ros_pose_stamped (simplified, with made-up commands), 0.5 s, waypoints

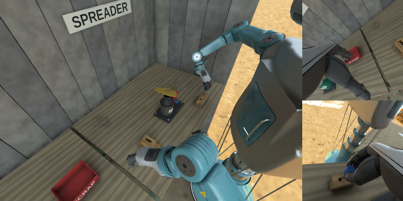R 228 -411 123, -20 -11 -97, -41 91 -1, 14, tips 16 32 124, 24 61 125, 6 60 125. L 490 279 321, 0 0 -100, -98 21 0, 96, tips 15 12 123, 21 -106 124, 4 -106 125. Base. Camera 438 451 784, 16 -70 -69, -98 -18 -4
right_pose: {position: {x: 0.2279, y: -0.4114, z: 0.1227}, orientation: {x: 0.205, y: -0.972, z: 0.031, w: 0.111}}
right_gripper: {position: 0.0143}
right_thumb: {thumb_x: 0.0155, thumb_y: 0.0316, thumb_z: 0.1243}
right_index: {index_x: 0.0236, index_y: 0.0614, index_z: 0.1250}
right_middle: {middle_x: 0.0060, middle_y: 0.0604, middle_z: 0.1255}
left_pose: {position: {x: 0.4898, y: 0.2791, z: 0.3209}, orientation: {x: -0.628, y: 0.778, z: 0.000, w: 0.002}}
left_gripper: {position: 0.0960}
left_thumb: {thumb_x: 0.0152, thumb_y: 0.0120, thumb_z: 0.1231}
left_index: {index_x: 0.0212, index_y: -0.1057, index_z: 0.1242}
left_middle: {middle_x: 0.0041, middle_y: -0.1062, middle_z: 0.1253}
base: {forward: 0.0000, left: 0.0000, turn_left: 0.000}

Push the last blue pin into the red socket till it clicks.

right_pose: {position: {x: 0.2560, y: -0.3807, z: 0.1301}, orientation: {x: 0.155, y: -0.983, z: 0.091, w: -0.050}}
right_gripper: {position: 0.0000}
right_thumb: {thumb_x: 0.0163, thumb_y: 0.0482, thumb_z: 0.1193}
right_index: {index_x: 0.0226, index_y: 0.0543, index_z: 0.1230}
right_middle: {middle_x: 0.0061, middle_y: 0.0520, middle_z: 0.1221}
left_pose: {position: {x: 0.4897, y: 0.2789, z: 0.3209}, orientation: {x: -0.627, y: 0.779, z: 0.001, w: 0.001}}
base: {forward: -0.0006, left: -0.0003, turn_left: 0.000}
